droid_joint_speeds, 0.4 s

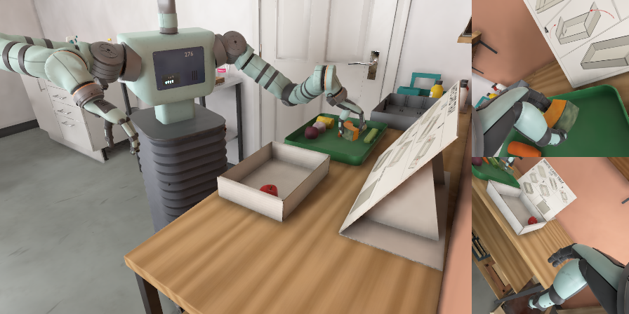R joints 57 104 -51 128 105 -52 30, 424 -301 1039, 0 0 -100, 87 50 0, 65, tips 13 0 105, 18 77 106, 4 78 105. L joints 37 40 -9 98 63 -141 123, 535 390 935, 0 0 -100, -51 -86 0, 37, tips 13 -13 104, 18 -63 105, 3 -63 105. Torso joints 258. Base. Camera 1101 -407 1315, -76 47 -45, 54 84 -4

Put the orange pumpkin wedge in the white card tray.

[0.00, 0.00, 0.00, 0.00, 0.01, 0.00, -0.01, 0.19, 0.000, 0.000, 0.000, 0.000, 0.000, 0.000, 0.000, 0.000, 0.000, 0.07, -0.08, -0.02, 0.08, 0.13, -0.24, 0.12, 0.72, 0.000, 0.000, 0.000, 0.000, 0.000, 0.000, 0.000, 0.000, 0.000, -0.001, 0.000, 0.000, 0.000]
